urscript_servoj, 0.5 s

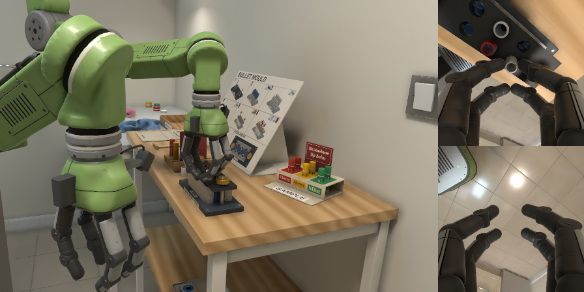R joints 23 20 -7 104 110 160 111, 466 -363 74, 0 1 -100, 91 -42 0, 28, tips 18 -22 147, 18 22 147, -18 22 147, -18 -22 147. L joints -23 6 60 30 139 118 -41, 540 5 77, 2 2 -100, 91 -41 1, 15, tips 18 15 146, 18 -15 146, -18 -8 144, -18 7 144. Torso joints 828. Base. Camera 649 -741 346, -11 96 -26, 99 12 4
servoj([0.4082, 0.3477, -0.1247, 1.8196, 1.9167, 2.7938, 1.9329]) # right
rq_move(198) # right
set_thumb([0.018, -0.022, 0.147]) # right
set_index([0.018, 0.022, 0.147]) # right
set_middle([-0.018, 0.022, 0.147]) # right
set_ring([-0.018, -0.022, 0.147]) # right
servoj([-0.4083, 0.1077, 1.0475, 0.5241, 2.4248, 2.0560, -0.7111]) # left
rq_move(225) # left
set_thumb([0.018, 0.015, 0.146]) # left
set_index([0.018, -0.015, 0.146]) # left
set_middle([-0.018, -0.008, 0.144]) # left
set_ring([-0.018, 0.007, 0.144]) # left
set_torso([0.828])
set_base([0.000, 0.000, 0.0000])

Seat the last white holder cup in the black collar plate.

servoj([0.4373, 0.3489, -0.1252, 1.8170, 1.9296, 2.7740, 1.9499]) # right
rq_move(197) # right
set_index([0.018, 0.022, 0.146]) # right
servoj([-0.4082, 0.1040, 1.1173, 0.5100, 2.3795, 2.1397, -0.7602]) # left
rq_move(212) # left
set_thumb([0.018, 0.020, 0.146]) # left
set_index([0.018, -0.020, 0.146]) # left
set_middle([-0.018, -0.019, 0.146]) # left
set_ring([-0.018, 0.018, 0.146]) # left
set_base([0.000, 0.000, -0.0003])
